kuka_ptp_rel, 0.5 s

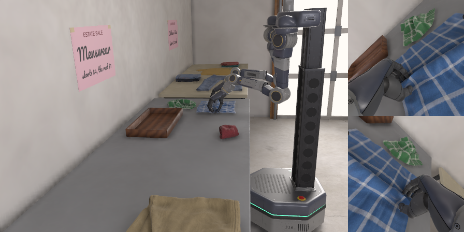R joints -8 -7 12 104 3 -57 -3, 441 -220 775, 4 0 -100, 100 -2 4, 26, tips 15 28 124, 21 69 126, 4 69 125, -13 70 122, -27 72 109. L joints -48 7 13 91 -23 -64 36, 449 3 774, 4 -1 -100, -100 5 -4, 21, tips 16 -32 123, 21 -67 125, 4 -69 125, -13 -65 122, -28 -67 110. Torso joints 599. Base. Camera 389 1973 1357, 16 -94 -30, -99 -15 -5

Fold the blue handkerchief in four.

R: PTP_REL {A1 0.00, A2 -0.07, A3 0.00, A4 0.08, A5 0.01, A6 0.00, A7 0.01}
R: GRIP(31.8)
R: SET_thumb({thumb_x 0.5, thumb_y 0.0, thumb_z 0.4})
R: SET_index({index_x 0.0, index_y -1.9, index_z 0.0})
R: SET_middle({middle_x 0.0, middle_y -0.9, middle_z 0.0})
R: SET_ring({ring_x 0.0, ring_y -1.1, ring_z 0.0})
R: SET_little({little_x 0.0, little_y -1.2, little_z 0.0})
L: PTP_REL {A1 -0.03, A2 -0.05, A3 -0.02, A4 0.08, A5 -0.02, A6 -0.03, A7 0.04}
L: GRIP(33.2)
L: SET_thumb({thumb_x -0.2, thumb_y 1.6, thumb_z 0.0})
L: SET_index({index_x 0.0, index_y 2.2, index_z 0.0})
L: SET_middle({middle_x 0.0, middle_y 1.9, middle_z 0.0})
L: SET_ring({ring_x 0.0, ring_y 2.4, ring_z 0.0})
L: SET_little({little_x 0.0, little_y 1.2, little_z 0.0})
